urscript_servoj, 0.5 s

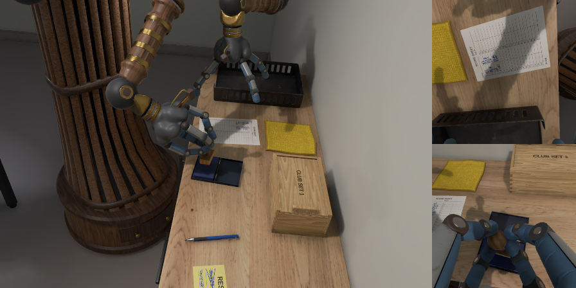R joints -52 104 124 122 -41 -89 2, 684 -22 111, 47 65 -60, 28 -76 -59, 18, tips 0 -26 178, 14 0 177, 1 12 177, -29 -1 178. L joints 59 75 -85 135 75 -101 152, 529 217 141, 14 -1 -99, -18 -98 -1, 195, tips 0 137 159, 138 0 162, 0 -138 162, -138 0 162. Torso joints 281. Camera 1329 -592 816, -56 53 -63, 65 76 6
servoj([-0.9046, 1.8172, 2.1564, 2.1208, -0.7191, -1.5559, 0.0329]) # right
rq_move(231) # right
set_thumb([0.000, -0.026, 0.178]) # right
set_index([0.014, 0.000, 0.177]) # right
set_middle([0.001, 0.012, 0.177]) # right
set_ring([-0.029, -0.001, 0.178]) # right
servoj([1.0341, 1.3078, -1.4797, 2.3571, 1.3073, -1.7699, 2.6545]) # left
rq_move(0) # left
set_thumb([0.000, 0.137, 0.159]) # left
set_index([0.138, 0.000, 0.162]) # left
set_middle([0.000, -0.138, 0.162]) # left
set_ring([-0.138, 0.000, 0.162]) # left
set_torso([0.281])

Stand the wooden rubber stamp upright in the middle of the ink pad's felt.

servoj([-0.9107, 1.8089, 2.1671, 2.1281, -0.7084, -1.5616, 0.0241]) # right
rq_move(250) # right
set_thumb([0.000, -0.018, 0.174]) # right
set_index([0.010, 0.000, 0.175]) # right
set_middle([-0.005, 0.002, 0.172]) # right
set_ring([-0.013, -0.002, 0.171]) # right
servoj([1.0349, 1.3075, -1.4802, 2.3578, 1.3064, -1.7696, 2.6546]) # left
set_index([0.139, 0.000, 0.161]) # left
